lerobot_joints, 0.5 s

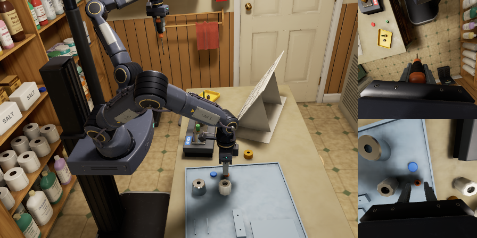R joints 12 46 16 92 -41 51 31, 511 -216 46, -1 1 -100, 7 100 0, 34. L joints -23 -28 -38 89 -37 105 45, 190 489 381, 0 -1 -100, -94 34 -1, 29. Torso joints 574. Base. Camera 489 -1052 867, -14 81 -57, 99 10 -10
{"right_j1.pos": 12.4, "right_j2.pos": 46.0, "right_j3.pos": 15.6, "right_j4.pos": 92.2, "right_j5.pos": -41.4, "right_j6.pos": 51.0, "right_j7.pos": 31.4, "right_grip.pos": 31, "left_j1.pos": -22.7, "left_j2.pos": -27.9, "left_j3.pos": -38.0, "left_j4.pos": 89.0, "left_j5.pos": -37.2, "left_j6.pos": 104.8, "left_j7.pos": 45.0, "left_grip.pos": 26, "t1.pos": 573.9, "forward.pos": 0.0, "left.pos": 0.0, "turn_left.pos": 0.0}

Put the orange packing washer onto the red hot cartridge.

{"right_j1.pos": 12.1, "right_j2.pos": 47.0, "right_j3.pos": 14.9, "right_j4.pos": 92.1, "right_j5.pos": -42.0, "right_j6.pos": 50.0, "right_j7.pos": 31.9, "right_grip.pos": 31, "left_j1.pos": -22.7, "left_j2.pos": -27.8, "left_j3.pos": -38.0, "left_j4.pos": 89.0, "left_j5.pos": -37.2, "left_j6.pos": 104.8, "left_j7.pos": 45.0, "left_grip.pos": 0, "t1.pos": 574.0, "forward.pos": 0.0, "left.pos": -0.1, "turn_left.pos": 0.0}
